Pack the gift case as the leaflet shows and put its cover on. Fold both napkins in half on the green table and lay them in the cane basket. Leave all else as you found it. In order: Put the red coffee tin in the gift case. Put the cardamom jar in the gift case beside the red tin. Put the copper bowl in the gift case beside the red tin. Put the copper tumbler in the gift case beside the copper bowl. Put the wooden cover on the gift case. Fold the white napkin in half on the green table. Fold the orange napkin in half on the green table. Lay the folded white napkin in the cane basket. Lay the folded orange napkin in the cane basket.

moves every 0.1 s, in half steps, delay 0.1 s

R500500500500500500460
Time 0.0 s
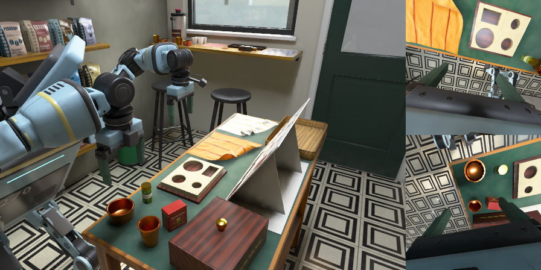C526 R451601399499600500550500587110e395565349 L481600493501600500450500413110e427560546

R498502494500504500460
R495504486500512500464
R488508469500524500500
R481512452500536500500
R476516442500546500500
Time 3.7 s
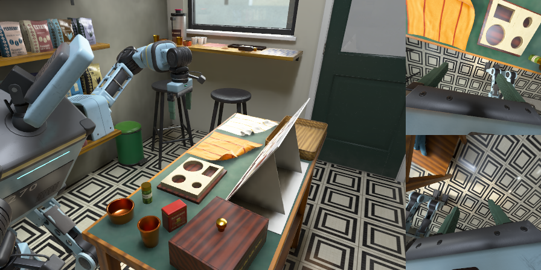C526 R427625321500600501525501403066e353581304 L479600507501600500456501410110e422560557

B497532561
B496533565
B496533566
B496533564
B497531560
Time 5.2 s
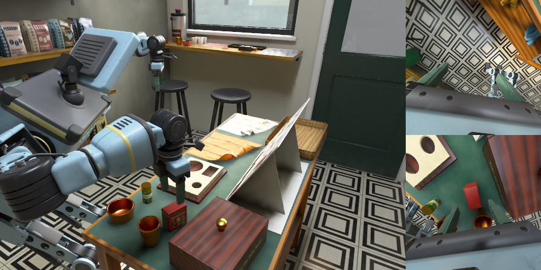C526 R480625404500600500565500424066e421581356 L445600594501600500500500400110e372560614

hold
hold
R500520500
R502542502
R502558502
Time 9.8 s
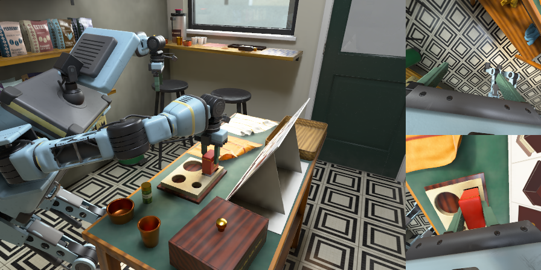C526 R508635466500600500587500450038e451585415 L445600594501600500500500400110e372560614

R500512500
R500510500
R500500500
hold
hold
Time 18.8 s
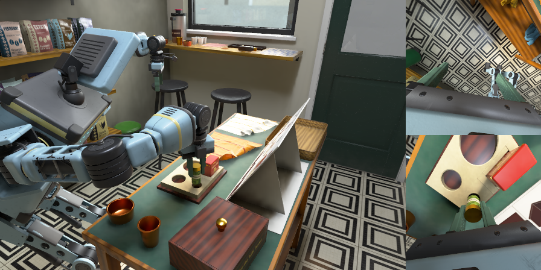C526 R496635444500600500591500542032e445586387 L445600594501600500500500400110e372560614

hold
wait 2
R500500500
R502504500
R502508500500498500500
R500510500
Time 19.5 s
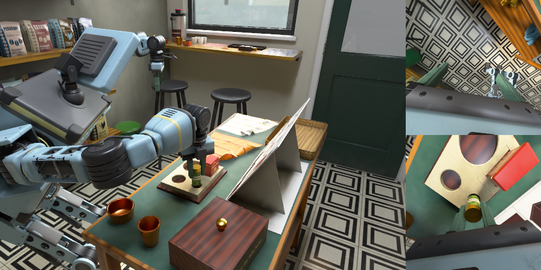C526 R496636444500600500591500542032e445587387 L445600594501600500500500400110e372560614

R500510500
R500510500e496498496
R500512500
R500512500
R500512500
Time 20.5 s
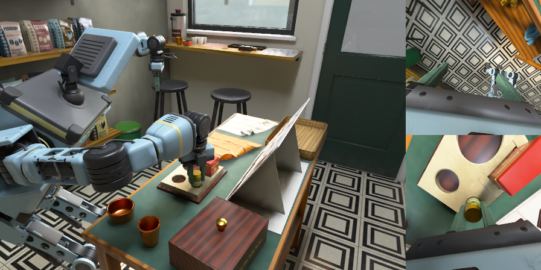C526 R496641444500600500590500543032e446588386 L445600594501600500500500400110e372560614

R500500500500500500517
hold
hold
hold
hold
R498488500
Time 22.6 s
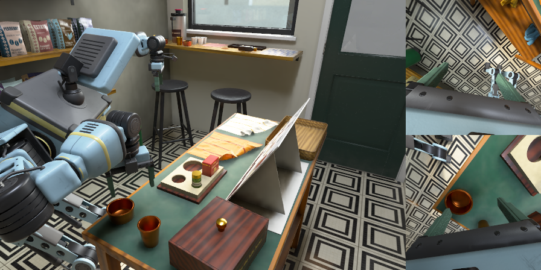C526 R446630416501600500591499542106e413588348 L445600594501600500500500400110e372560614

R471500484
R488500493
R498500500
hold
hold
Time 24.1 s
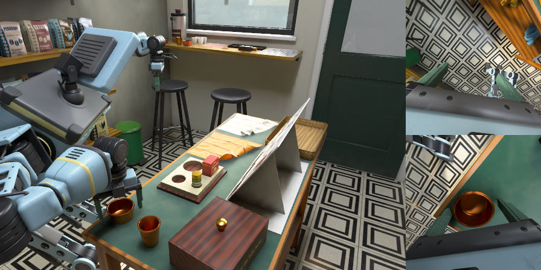C526 R439647412500600500591500542106e406596343 L445600594501600500500500400110e372560614

R500500500500500500465
hold
hold
hold
hold
hold
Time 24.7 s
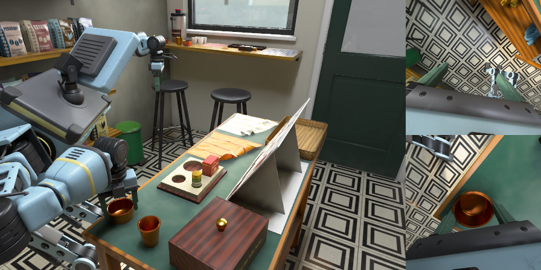C526 R439647412500600500591500542077e405596343 L445600594501600500500500400110e372560614

R500496500
R500482502
R504466504e506480506
R517456519500494500500e525470518
R531452538500488500500e548464534
R548466558498484500500
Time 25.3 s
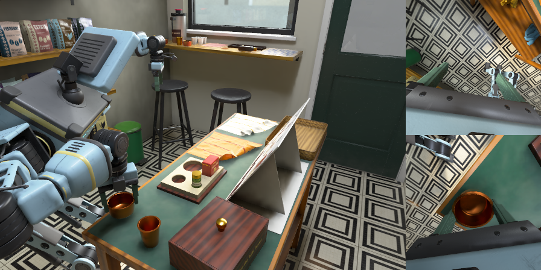C526 R441640414500600500590500544077e408592344 L445600594501600500500500400110e372560614

R559484571500482500500
R562494577500480500500
R562496577500478500500
R562496577500478498500e565484575
R562494577502478498500e556484576
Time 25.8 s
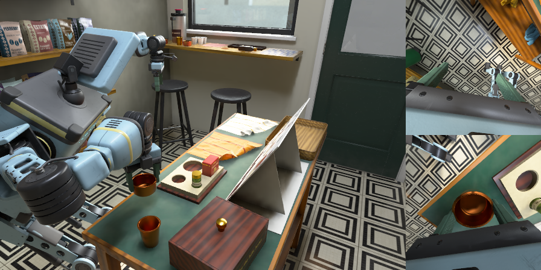C526 R456635433499600500580501559077e429586361 L445600594501600500500500400110e372560614

R562494577502478498500
R562496577500480498500
R564494577500480498500
R564494577500478498500
R563494575500478498500
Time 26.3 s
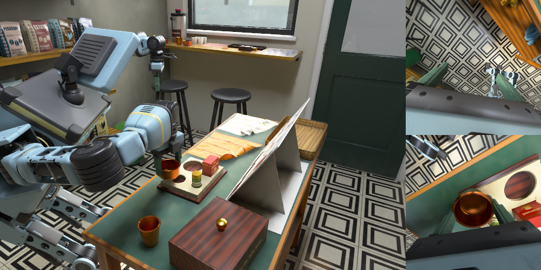C526 R474634454500600500567500574077e443584384 L445600594501600500500500400110e372560614

R563496575500480500500
R559500571500480500500e520500588
R552506560500482498500
R533516537500490498500
R515526515500496498500
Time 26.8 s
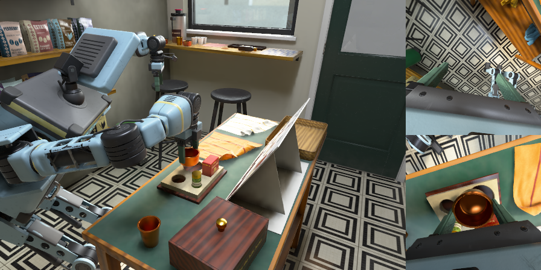C526 R490634474499600500551501586077e450585408 L445600594501600500500500400110e372560614

R506520502
hold
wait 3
R500500498
R500502498
R500506500
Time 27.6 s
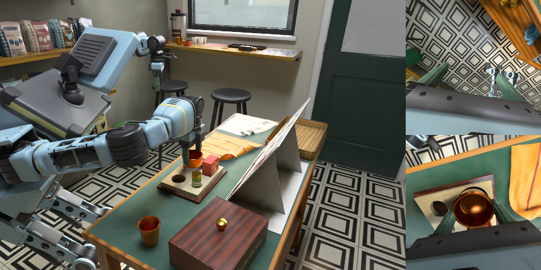C526 R492638475500600500550500587077e451587410 L445600594501600500500500400110e372560614

R500510500
R500512500
R500512500
R500510500
R500510500
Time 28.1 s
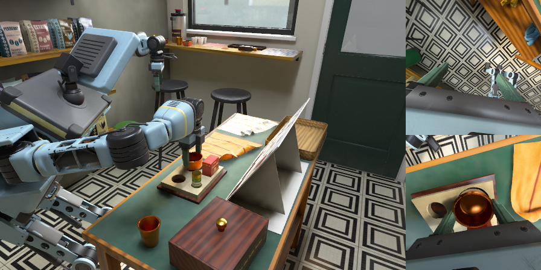C526 R492641475500600500550500587077e451588410 L445600594501600500500500400110e372560614

R500510500
R500512500
R500512500
hold
hold
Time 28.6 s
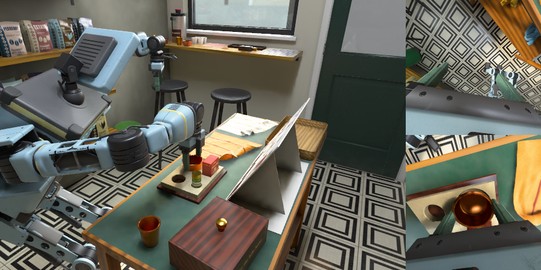C526 R492644475500600500550500587077e452590410 L445600594501600500500500400110e372560614

hold
R498500500500500500517
hold
hold
hold
R500492500
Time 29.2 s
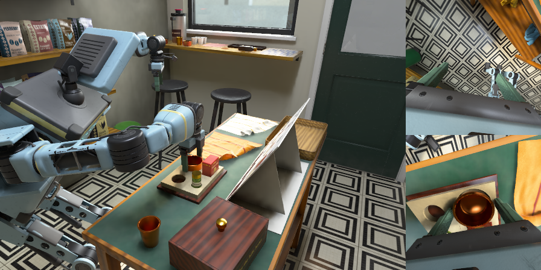C526 R492644475500600500550500587094e452590410 L445600594501600500500500400110e372560614

R502474500
R500450500
R498426496
R494424479500500500491
R486444449
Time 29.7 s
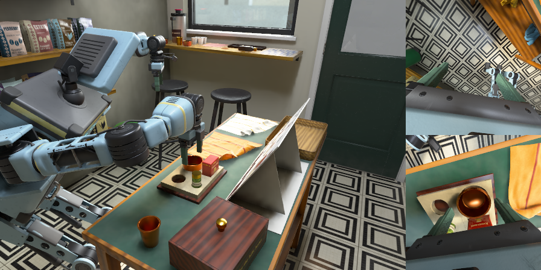C526 R492634475500600500550500587094e451585410 L445600594501600500500500400110e372560614

R478470422
R473490410e477492408
R473502406e471498406
R473506404e467504407
R473508406
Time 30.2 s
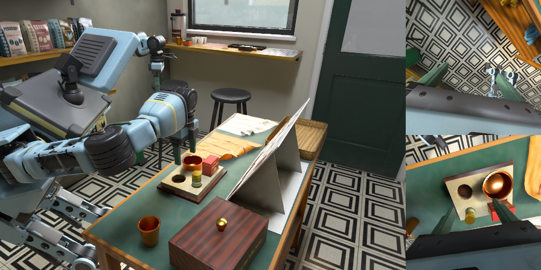C526 R486626455501600500550500587085e445581390 L445600594501600500500500400110e372560614

R473506406
R471506406
R471506404
R473506404
R473506406e443512434
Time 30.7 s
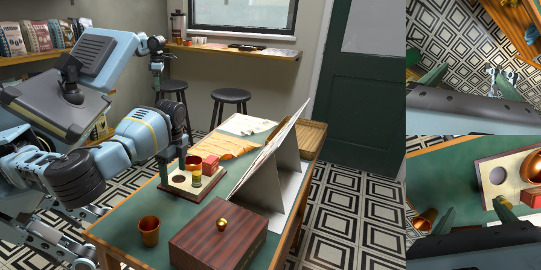C526 R478627428501600500550500587085e433585367 L445600594501600500500500400110e372560614

R473506406e437512435
R473506406e436516441
R473506406e434520445
R473504408e437522453
R476504418500502500500e443520462
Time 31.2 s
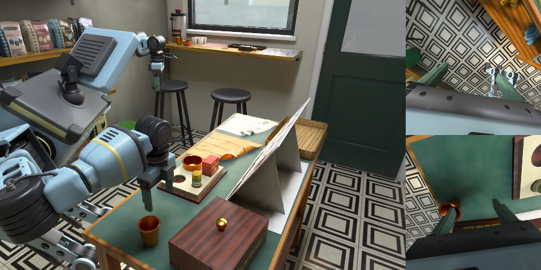C526 R470629402500600500550500587085e416590349 L445600594501600500500500400110e372560614

R483504439e458512475
R491502463
R497500486
hold
hold
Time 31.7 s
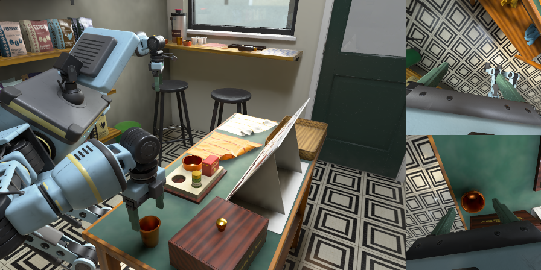C526 R465630388500600500550500586085e405593343 L445600594501600500500500400110e372560614

R500500500
hold
hold
R500514500
R498528500
R498542500
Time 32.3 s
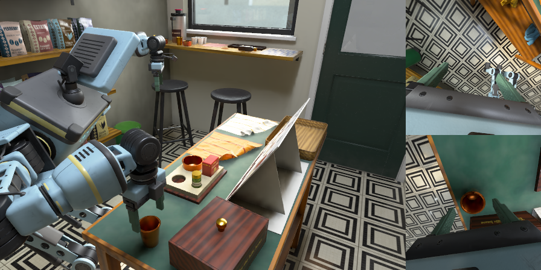C526 R465631388500600500550500586085e405594343 L445600594501600500500500400110e372560614

R500550498
R500546498
R498534500
R500518500
R500506500
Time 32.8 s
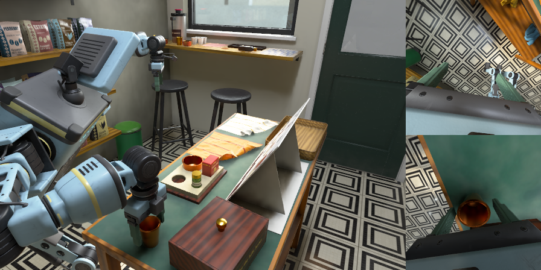C526 R465643387500600500550500586085e404598342 L445600594501600500500500400110e372560614

hold
R500500500500500500465
hold
hold
hold
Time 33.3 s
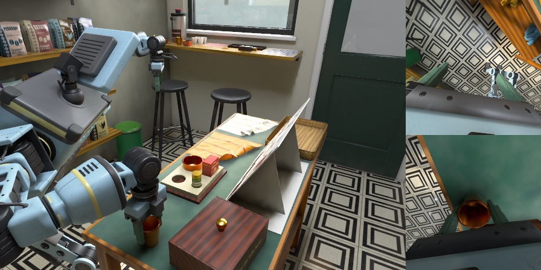C526 R465643387500600500550500586057e404598342 L445600594501600500500500400110e372560614

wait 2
R500496500
R500480502
R501462508
R508452533e525474516
R513452561
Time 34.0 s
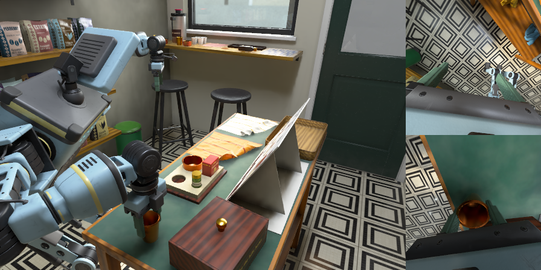C526 R465638389500600500551500586056e405597342 L445600594501600500500500400110e372560614

R516468583
R519486600
R522494606e572476558
R522492606e569476563
R522492604500498500500e565478567
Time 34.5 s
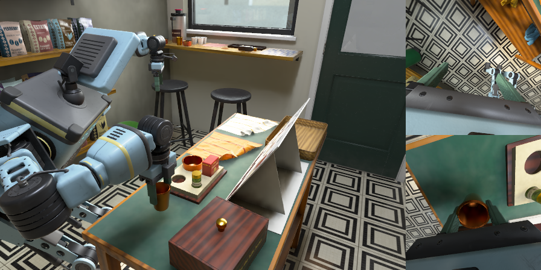C526 R470632411500600500550500586056e421589354 L445600594501600500500500400110e372560614

R522494604e563482573
R520494604e558486577
R520494604e554486582
R521496600e544484580
R520504588
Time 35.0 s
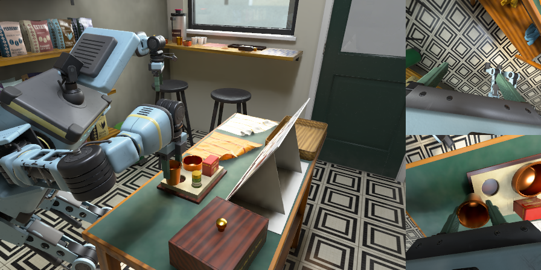C526 R477630440500600499550501587056e438584374 L445600594501600500500500400110e372560614

R512516555
R504526524
R502520506
hold
hold
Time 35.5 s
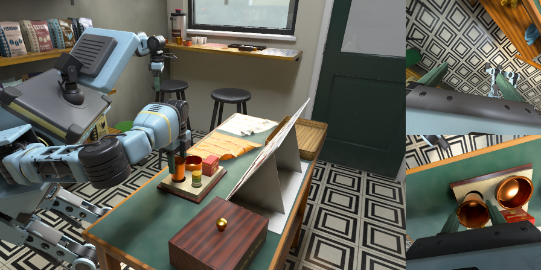C526 R479634454500600500550500587056e444585386 L445600594501600500500500400110e372560614

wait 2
R500500500
R502504500
R502508502
R500510502
R500510500
R500510500
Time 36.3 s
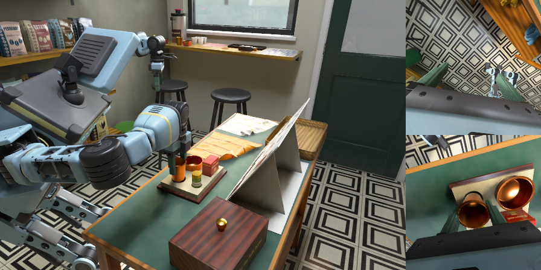C526 R480636454500600500550500587056e445586386 L445600594501600500500500400110e372560614

R500510500
R500510500
R500510500
R498510500
R498510500
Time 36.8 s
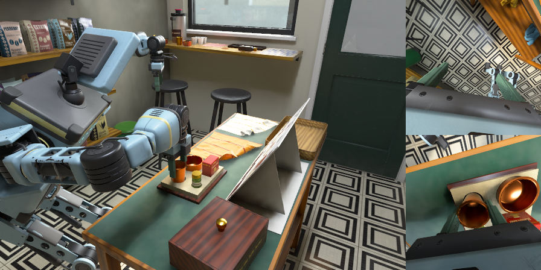C526 R480639454500600500550500587056e445588385 L445600594501600500500500400110e372560614

R500506500
hold
hold
R500500500500500500517
hold
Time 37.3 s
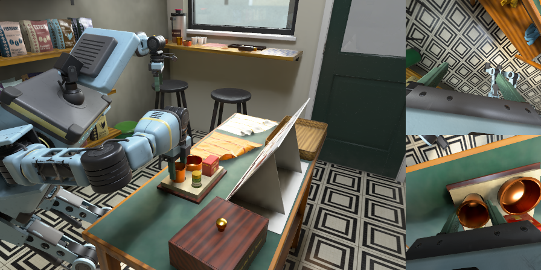C526 R480640454500600500550500587056e445588385 L445600594501600500500500400110e372560614

hold
hold
R500496500
R500482500
R500462500
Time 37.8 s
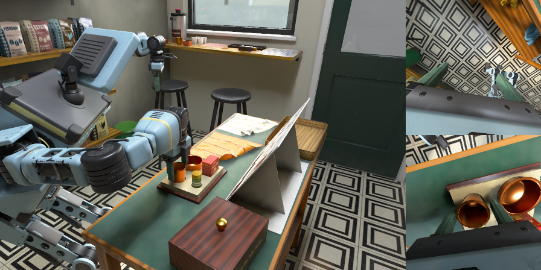C526 R480640454500600500550500587073e445588385 L445600594501600500500500400110e372560614

R502434496
R505418488500500500481
R517430463500502500500e483464487
R531454436
R538476417500504500500
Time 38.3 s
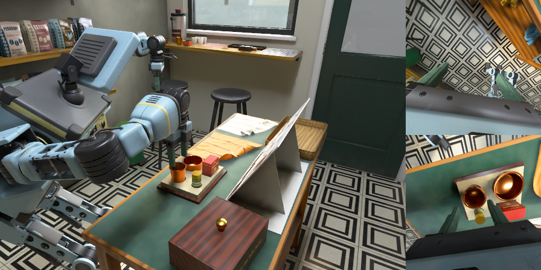C526 R481623450500600500550500587055e443581385 L445600594501600500500500400110e372560614

R543492411500504500500
R543498409500504500500
R543498409500504500500
R543498409
R543498411498504500500
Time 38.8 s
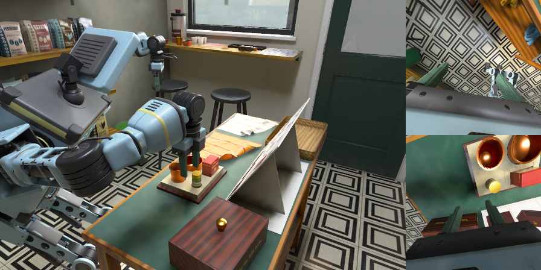C526 R491620428500600500553500585054e438583374 L445600594501600500500500400110e372560614

R543498409e487502483
R541498409500504498500e493498487
R543496409500504498500e496500494
R543498409498504500500e502498504
R543498413498504500500e509500513
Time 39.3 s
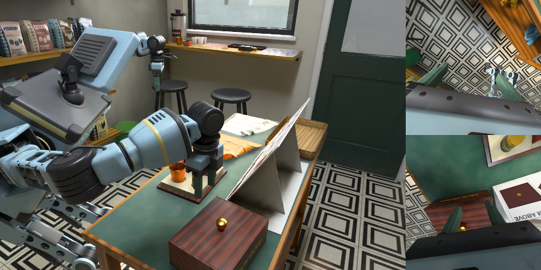C526 R504619400500600501556500583054e435584370 L445600594501600500500500400110e372560614

R540496417498504498500
R531498434
R521498455
R512498479500502500500
R504500494
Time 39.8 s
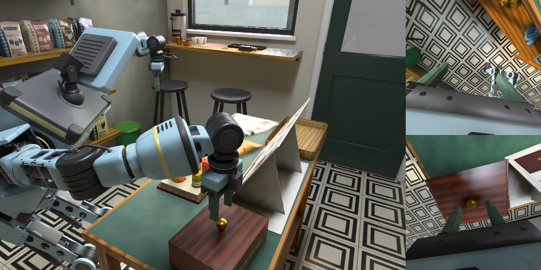C526 R512619380500600500558500581054e438584375 L445600594501600500500500400110e372560614

hold
hold
hold
R498512500
R498526500500498500500
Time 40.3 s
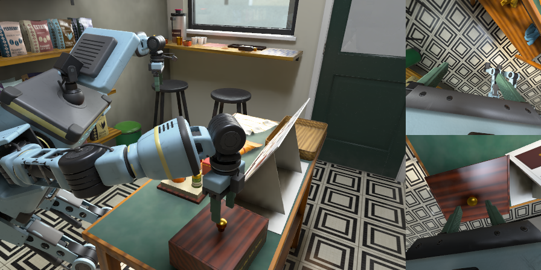C526 R513619380500600500559500581054e439584375 L445600594501600500500500400110e372560614

R498540500500496500500
R498546502
R496542502500498500500
R496530502
R498516500
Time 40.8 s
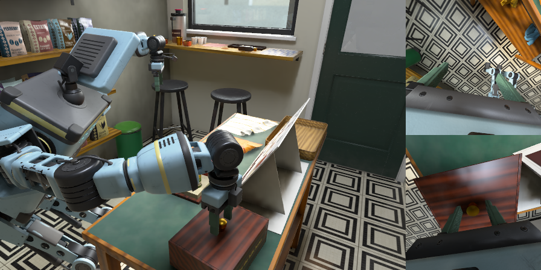C526 R512630380500600500557500582054e437589371 L445600594501600500500500400110e372560614

hold
hold
R500498500500500500462
hold
hold
hold
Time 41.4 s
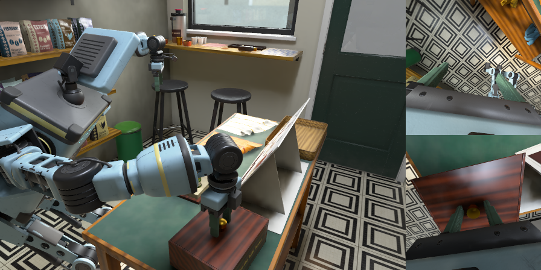C526 R512631380500600500557500582041e437589370 L445600594501600500500500400110e372560614

hold
hold
R500498500
R500482500
R496460502
R479438512500498500500
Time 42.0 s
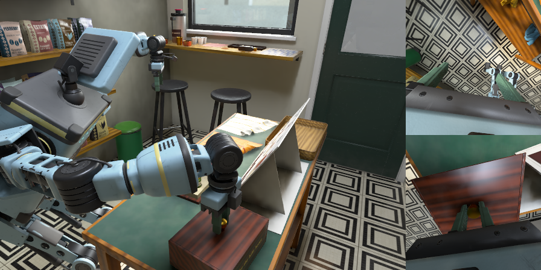C526 R512630380500600500557500582026e437589370 L446600594501600500500500400110e372560614

R458428525500496500500
R439434534500492500500
R427446541500492500500e455478459
R418452544500492500500e457480461
R420454548502492500500e468482472
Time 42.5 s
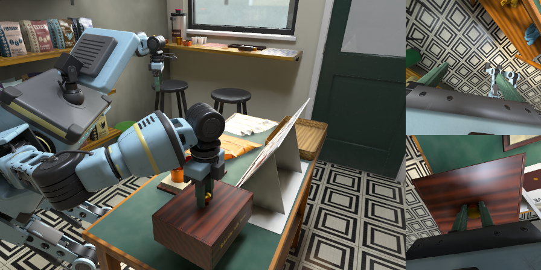C526 R500614387500600500553500585026e430582364 L445600594501600500500500400110e372560614

R439460564502494502500e484482493
R462470579500496502500
R485484593
R503494600
R510498603
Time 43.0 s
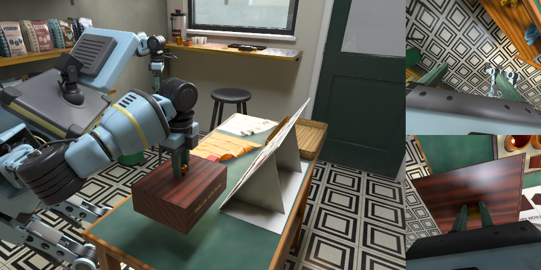C526 R487605406500600500549501587026e428578364 L445600594501600500500500400110e372560614

R510498601e536482561
R510498601e533482565
R510496601e533488569
R510498601e531490572
R510498601e526490576
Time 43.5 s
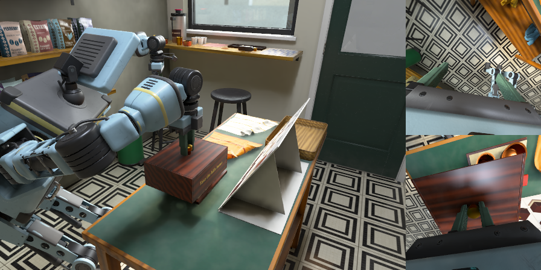C526 R490605434499600500549501587026e439574382 L445600594501600500500500400110e372560614

R511500599500502498500e524490580
R509504593e520496576
R507522567e516508551
R503540540e512518523
R501552516e510524501
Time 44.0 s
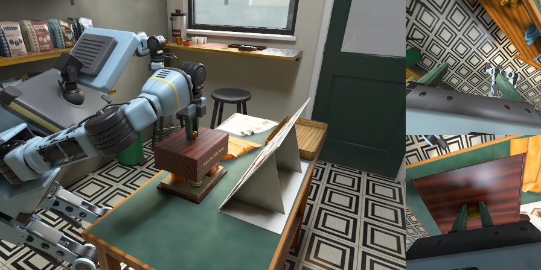C526 R493607459500600500550500587026e445573402 L445600594501600500500500400110e372560614

R500554504e507522490
R500550498e505522486
R500540498e503518488
R500520500
hold
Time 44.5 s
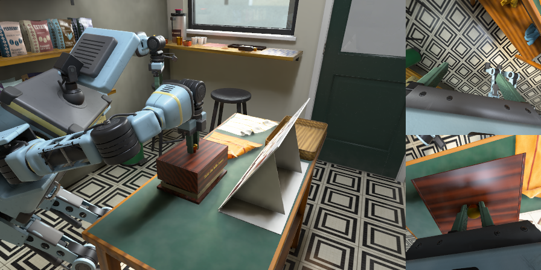C526 R493621461500600500550500587026e447579400 L445600594501600500500500400110e372560614

hold
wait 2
R498500500
R496500500500498500500
R496504500
R498506500
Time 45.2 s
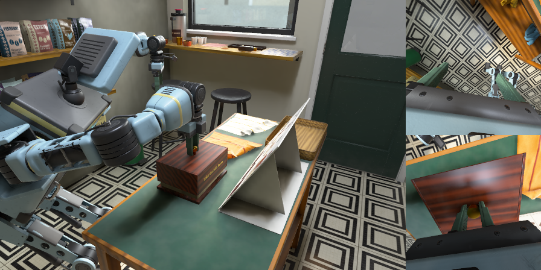C526 R493622461500600500549500587026e447579400 L445600594501600500500500400110e372560614

R500508500
R500508500
R500510500
R500510500
R500510500
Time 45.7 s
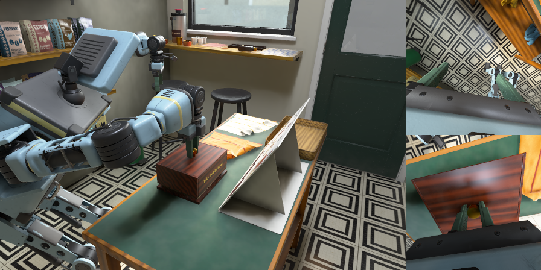C526 R492625461500600500549500587026e448581399 L445600594501600500500500400110e372560614

R500508500
R500508500
R498508500
R498504500
hold
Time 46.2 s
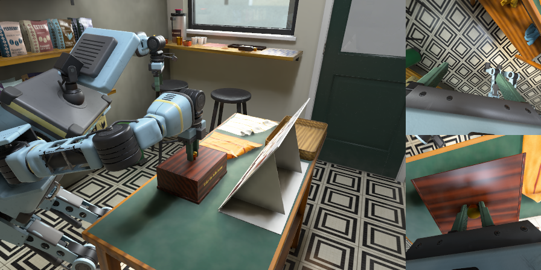C526 R492628461500600500549500587026e448582399 L445600594501600500500500400110e372560614

hold
R500498500
hold
hold
hold
R500500500500500500524
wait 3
